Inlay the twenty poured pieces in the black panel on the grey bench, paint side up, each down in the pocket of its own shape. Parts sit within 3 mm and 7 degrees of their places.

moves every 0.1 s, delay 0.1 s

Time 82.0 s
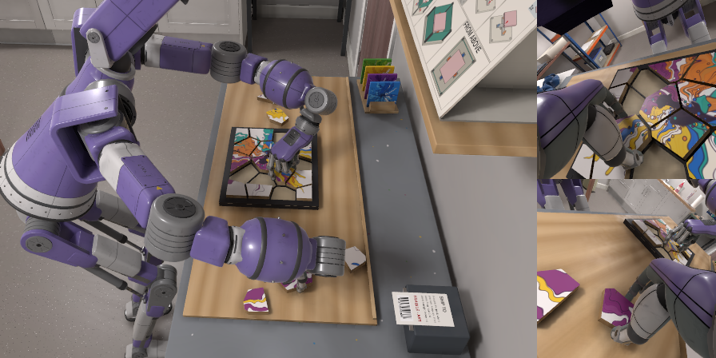C544 R515740422500600500466500594027t515516624i515573625m506543570r490540562e458670398 L509736506499600499579501561036t515489624i515419625m506455563r490458556e471682557

R500495500m500500497r500500497 L500501500t500497500i500503500r500499500
R500489501i501488498m500500497 Lt500501500i500499500r500501500
R498480506500499500500m500500497r500501497 Lt500501500r500501500
R495473513501498500500t501512499m500500497 L500499500t500502500i500498500
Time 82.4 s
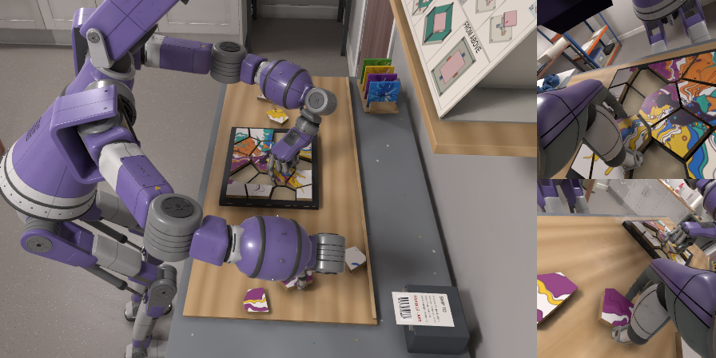C544 R514736423500600500465500594027t514516624i515573625m506543565r490541558e457669397 L509737506499600499579501561039t515490624i515418625m506455563r490458556e471682557

R490477528502495501500m500501498e495491497 L500492501t500502500i500498500e500492503
R485486540502492502500r500501499 L500485505500498500500t500505500i500494500m500500502r500500502
R482493549502490502500 L499483523500489499500t500510500i500489500m500501506r500501505
R481498550503490501500 L497486543500480500500i500490500m500500506r500501505
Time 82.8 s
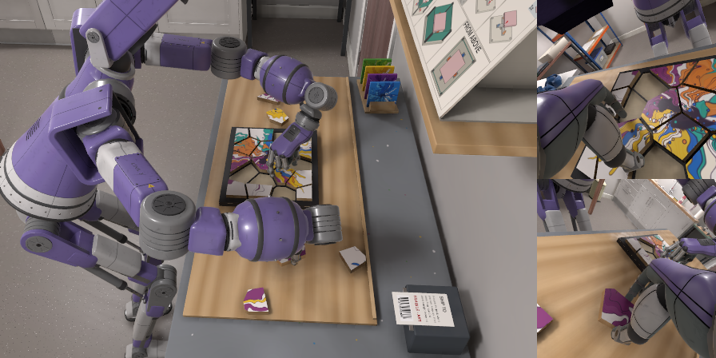C544 R510729435499600502458498591028t514516625i515573625m506544563r490542556e456666396 L509733507500600499577501563044t515494624i515414626m506455564r490458557e471680558

R481500552503490501500 L496490560500473500500m500500506r500501506e482498581
R482500551503490502500e513496509 L495496566500470500500m500500505r500501505e473498580
R482500551503490502500e516495512 L495500568500469500500m500501504r500501504e465499575
R482499549503491502500e517496513 L495501567500469501500m500501503e461500564
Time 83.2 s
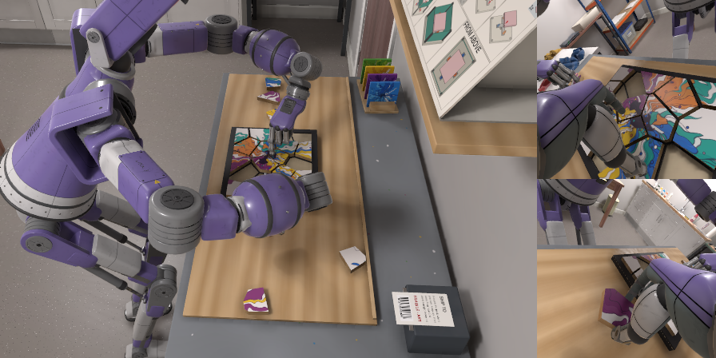C544 R501728459496600505443493582028t514516625i515573625m506544563r490542556e461665400 L507729535501600500542500591055t515501624i515406626m506456573r490460565e460679596

R482500549503491502500e519497516 L495500567500469501500r500500501e456499557
R482500549503491502500e521498519 L495500567500469500500m500500501e456496549
R482500550503490502500e523497522 L495500568500469500500
R482500550503490502500e525499527 L495500567500470500500
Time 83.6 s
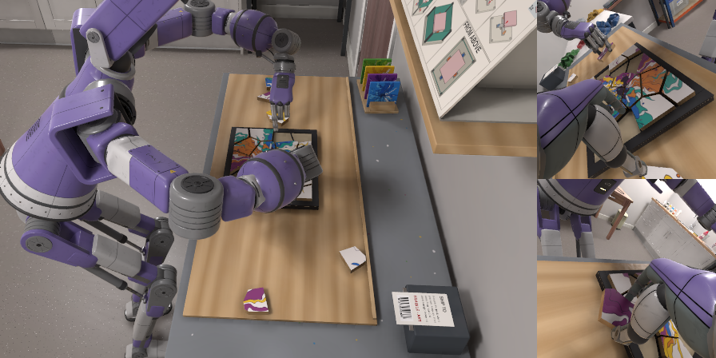C544 R494728477492599508434489575028t514516625i515573625m506544563r490542556e467664405 L505730560501600500503500600055t515501624i515406626m506457574r490460566e446678614

R481500550503490503500e525501529 L496500568500469501500
R483501548503491503500e523501530 L496501565500470501500
R484503543502492502500e522502532 L496505563500471500500
R487504536502493501500e517503527 L496508554500475500500
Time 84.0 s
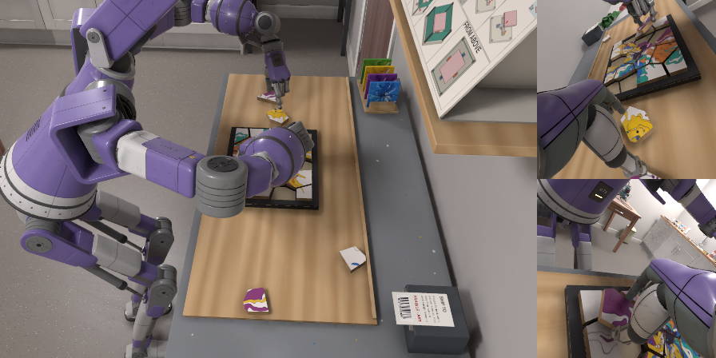C544 R486729498488599510425484564028t514516625i515573625m506544563r490542556e478664418 L503729588500600500460500592055t515501624i515406626m506457574r490460566e427676626

R492508521e510507516 L497514535501484500500
R498509508e504504507 L500514516501493500500
R501507500 L500511503
R501503499501500500500
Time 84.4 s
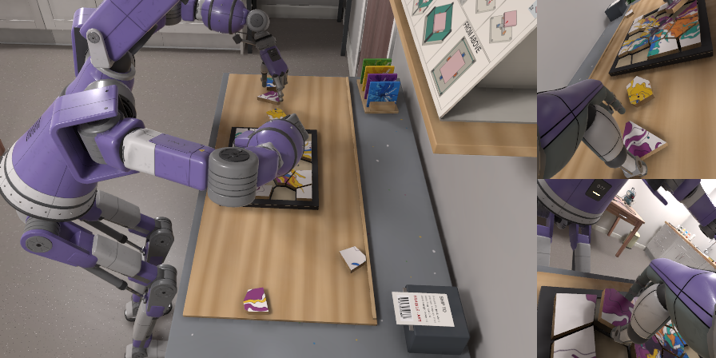C544 R483732506486599510422483560028t514516625i515573625m506544563r490542556e482666426 L502735600500600500442500582055t515501624i515406626m506457574r490460566e419677630

hold
hold
R499502501499500500500 L500505500t500497500i500502500
R499504501 L500510501t500492500i500507500
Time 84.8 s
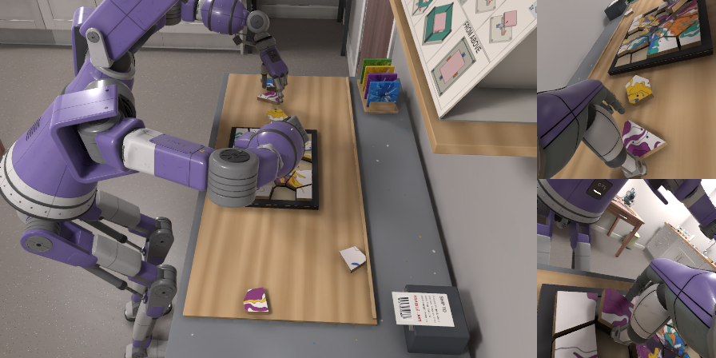C544 R483732506486598511422483560028t514516625i515573625m506544563r490542556e482666426 L502735600500600500443500582055t515501624i515406626m506457574r490460566e419677630

R499505501499501501500 L500512501t500489500i500511500
R500504500 L501509500t500496500i500504500m500500499
R500504500500500500500 Lm500499500
R500504500 L500501500t500497500i500503500
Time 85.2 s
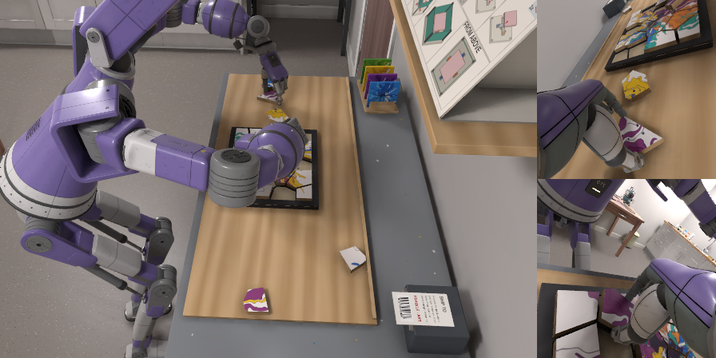C544 R483734506486598510423483561028t514516625i515573625m506544563r490542556e483667426 L502740600500600500443500582043t515493624i515414626m506457574r490460566e419679630

Lm500500501
Lt500499500i500501500
Lt500499500i500501500
Lt501494500i501505500m500500498r500500499
Rt500509499i501491499m500501499r500501500 Lt501490500i501510500m500500497r500500497
Rt500503500i500497500m500500499 L500495500t501489499i501511499m500500497
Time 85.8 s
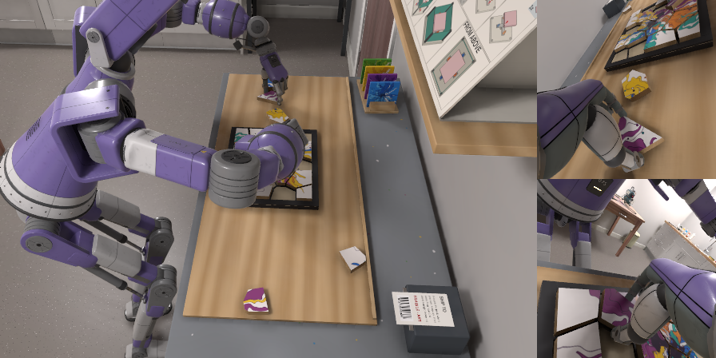C544 R483735506486599510422483561028t514516625i515573625m506544563r490542556e483668427 L502740600500600500443500582040t515491624i515416626m506456574r490460565e419679630

R500501500t500499500i500501500m500499500r500499500 L500489499t500488499i501512499m500500497r500500497
Rt500499500i500501500m500499501r500499500 L500479494500499500500m500500497r500500497
R500500500t500498500i500502500 L499473486500498500500m500500497
R500494500t500498500i500503500 L498477470501497500500m500500497r500500497
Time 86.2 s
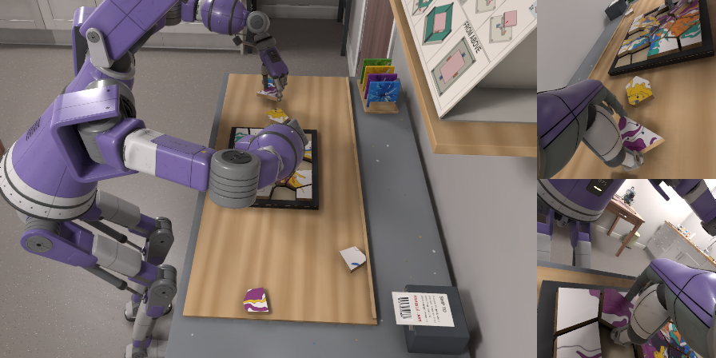C544 R483735506486598510422483561030t514514625i514575626m506544563r490542556e483668426 L502734599500600500442500581039t515490624i515417625m506456570r490460561e419677630

R500488497t500495500i500508500m500500502r500500502 L498486455501497501500
R501486480499497499500t500491500i500512500m500500506r500499505 L498494448501496501500m500500497r500499497
R504488461499493498500t501493500m500499507r500499505e487491478 L497498446501496501500e516494494
R505492447499490498500i501506500m500500506r500499506e481492471 L497500444501495501500t501488499m500500497r500499498
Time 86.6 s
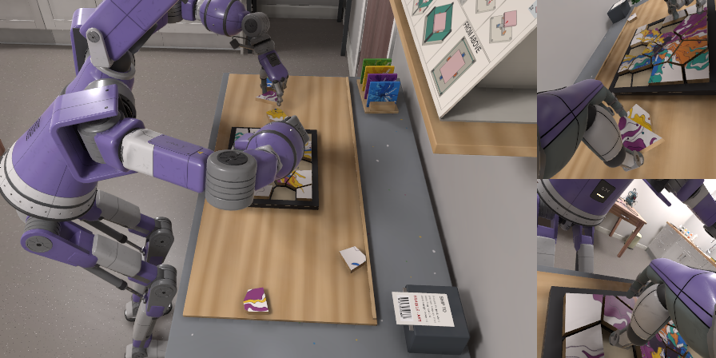C544 R484730498487599508419484557044t514506625i514586626m506543569r490541560e480665421 L501729577498600502437497578039t515490624i515417625m506456566r490459558e422674629

R505497442498490498500m500500505r500499505e481496473 L497499446501495501500
R505500438498489497500e478499472 L497500447501495501500m500499498r500499499
R505500437498489497500r500500502e477501473 L497500447501495501500
R505500438498489497500m500500501e477501476 L498499447501496501500
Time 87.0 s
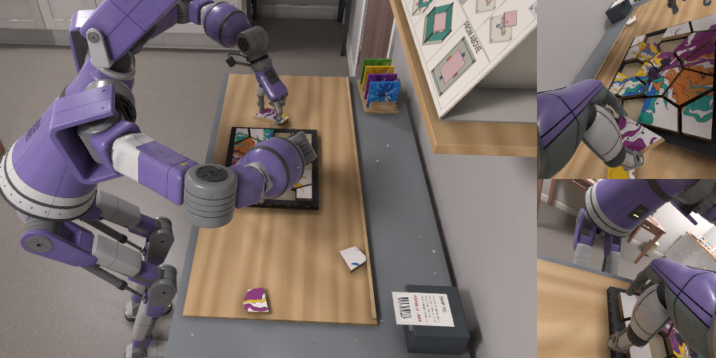C544 R486729472490599505411489544046t515505625i515588626m506543573r490540565e470664409 L500728555497600504432495573039t515490624i515416625m506455564r490458556e433672623

R505501437498489497500t500501500e478502478 L497501446501496502500
R506501436498489497500e478502480 L497500446501495501500
R506500437498489498500e480502482 L497500446501495501500
R506500436498488497500e479502484 L497499445500495501500
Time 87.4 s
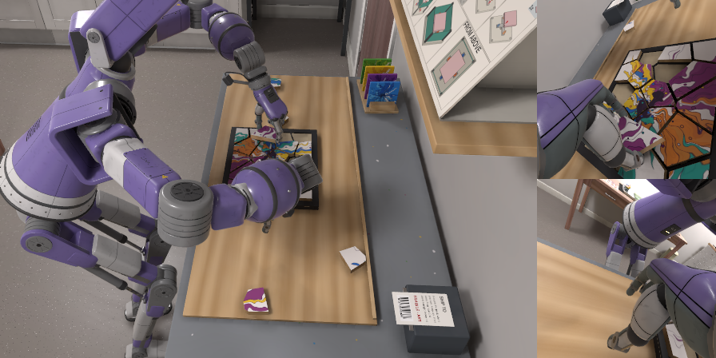C544 R488729446493600503405493530045t515505625i515588626m506543574r490540566e461665400 L499728532495600506428492568039t515490624i515416625m506455563r490458556e448672612

R505501437498488497500 L497500446500495501500
R505501436499489497500 L497500446501495501500
R505501437499489497500 L497501447501496501500
R505505443499490497500 L498502454501496501500
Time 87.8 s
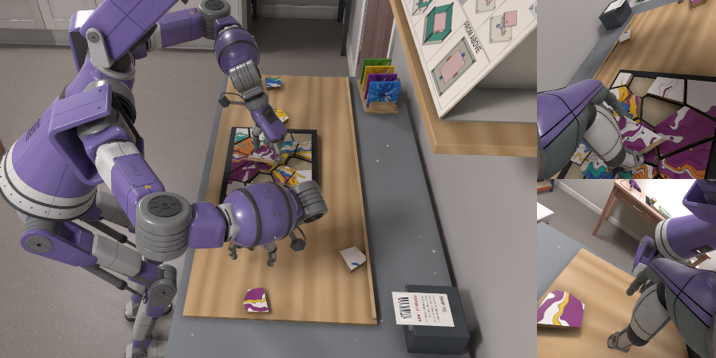C544 R491730420498600502401497515045t515505625i515588626m506543574r490540566e452667394 L498729509492599506423490563039t515490624i515416625m506455563r490458556e462672594

R504509452498491498500 L498505464501497501500
R503513470498494499500 L499508479500498501500
R501515487 L499510492
R501510497499499499500 L500507499
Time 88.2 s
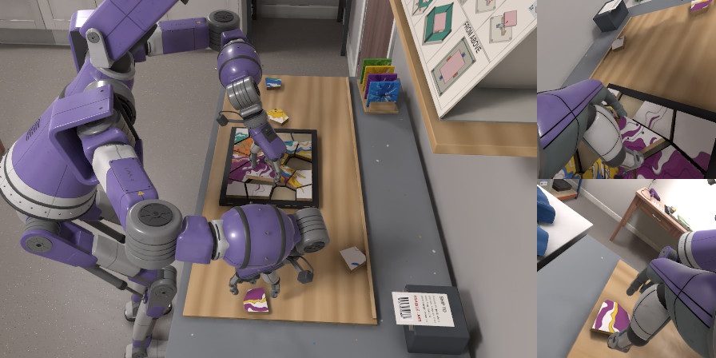C544 R492734406499600500400499506045t515505625i515588626m506543574r490540566e450669393 L497732499491599507421488561039t515490624i515416625m506455563r490458556e466675585

hold
hold
hold
R500505500500501500500t500501500i500499500 L500502501
R500511500t500507500i500493500 L500504501499500499500e499499503
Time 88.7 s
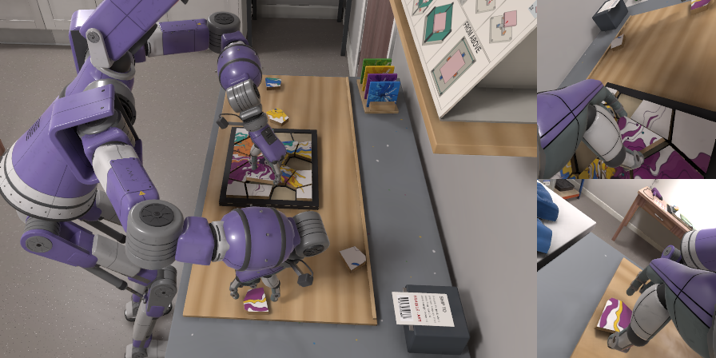C544 R492735406500600500400500506045t515505625i515588626m506543574r490540566e450669393 L497732499491599507421489561039t515490624i515416625m506455563r490458556e466675585

R500512500t500511500i500489500 L500505501
R500509500t500510500i500490500 L500504501
Rt500502500i500498500e501497500 L500504500t502489499m500500499r500499499
Rt500506499i500494499m500500498r500500498 L500504500
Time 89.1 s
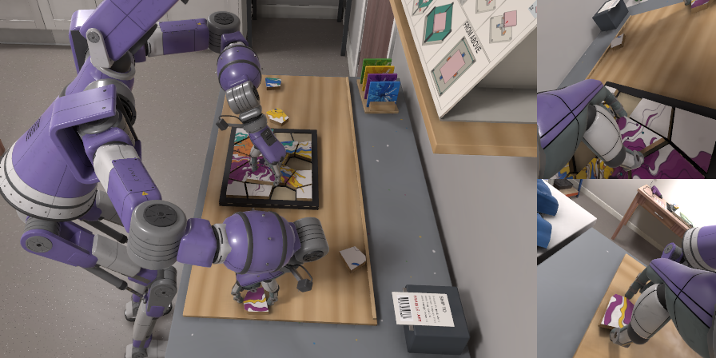C544 R492740406500600500400500507032t515514625i515579626m506543574r490540566e451670393 L497734499492599506421490561039t515490624i515416625m506455563r490458556e466675585

Rt501510498i501490498m500500497r500500497
Rt501511498i501489498m500500497 L500501500
Rt500512499i501488499m500500497r500500497
Ri501489499m500500497r500500497
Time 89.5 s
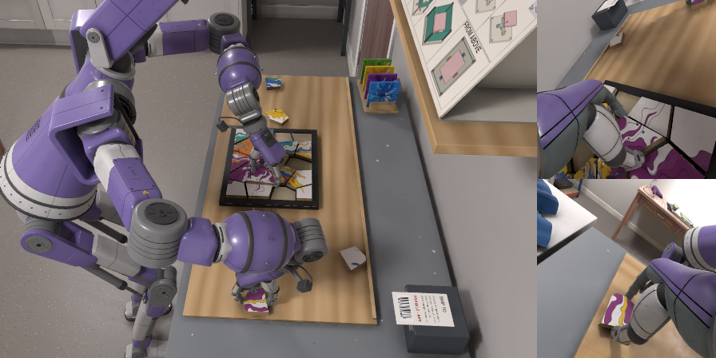C544 R492740406500600500400500507029t515516624i515576625m506543571r490540563e451669393 L497735499492599506421490561039t516490624i515416625m506455562r490457555e466676585

Rm500500497 L500500500500501500500
Rt501510499m500500497r500500497 L500498500501502500500
Rt501507499i501492499m500500497 L500496501501502500500
Rt500505499i500494499m500500497r500501498
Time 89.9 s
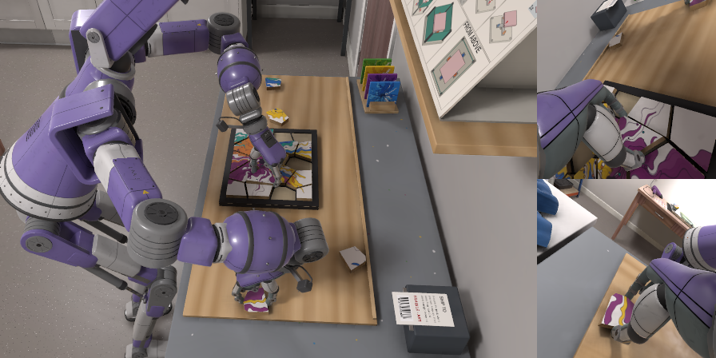C544 R492740406500600500400500507028t515517625i515577625m506543568r490540560e451669393 L497735499492599507422489562039t516490624i515416625m506455562r490457555e466676585

Rt500504499i500496499m500501498 L500500500t499488499
Rm500501501r500501501 L500503500
Rt501507499i501494499 L500503500
Rt501510499i501490499m500500501r500501500 L500502500
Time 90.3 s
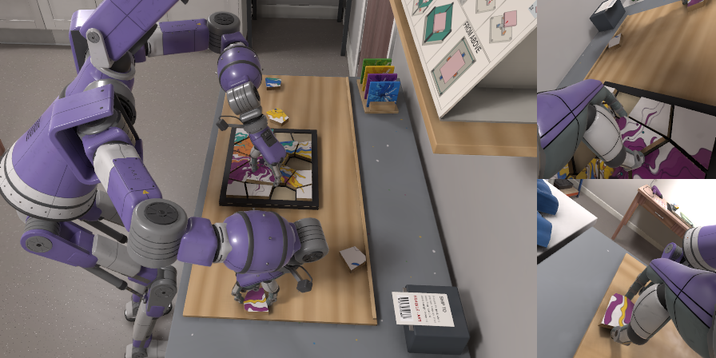C544 R492740406500600500400500507030t515516624i515577625m506544566r490541559e451669393 L497735499492599507423489563039t515490624i515416625m506455562r490457555e466676585

Rt501512499i501489499m500500498r499501498
Ri501489499m500500497
Ri501488499r500501498 L500500500
Ri501489499 Lt501491500i500509500
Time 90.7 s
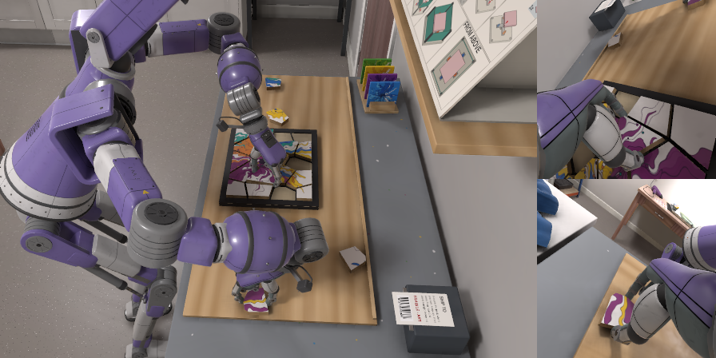C544 R492740406500600500400500507029t515517624i515577625m506544564r489543557e451669393 L497735499492599507423489563039t515490624i515416625m506455562r490457555e466676585

R500495500i501488498m500501499 L500501500t500497500i500503500
R500488502500501500500 Lt500501500i500499500
R502478508500505500500 Lt500501500i500499500
R504473517500511501500 L500499500t500502500i500498500
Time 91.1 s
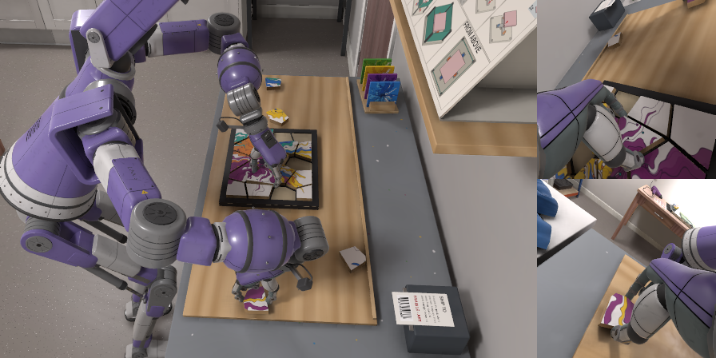C544 R492736407500600500400500508029t515516624i515576625m506545563r490543556e451668393 L497735499492599507423489563041t515491624i515415625m506455562r490457555e466676585

R508478533500521502500 L500493501t500502500i500498500
R511487547501530503500 L501487504t500506500i500495500m500500502r500501502
R512495553502534503500 L503485521500502500500t500510500i500490500m500501506r500501505
R512498554502535503500e509497505 L505488541499503499500t500511500i500489500m500502507r500502508
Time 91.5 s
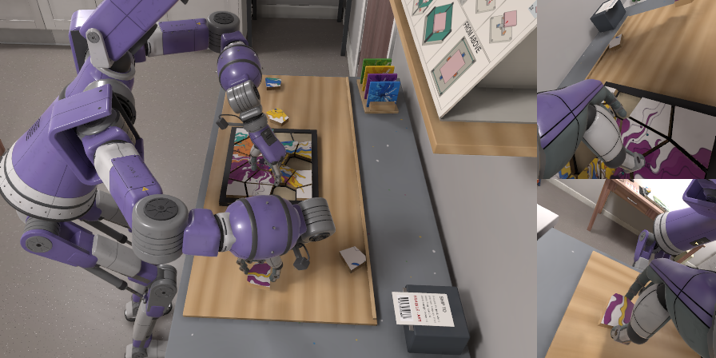C544 R495729419498600500406498534029t515516624i515576625m506545563r490543556e453667395 L497733500492599507423489563045t515494624i515412625m506455563r490457556e466675586

R512500555502535503500e505497503 L506493555498503498500m500501507r500502507
R512500556503536502500e502499501 L507498562498504498500m500500506r500501505
R511501553504535502500e499501499 L507500563498504499500r500501503
R511500553504535501500 L507500563498504499500
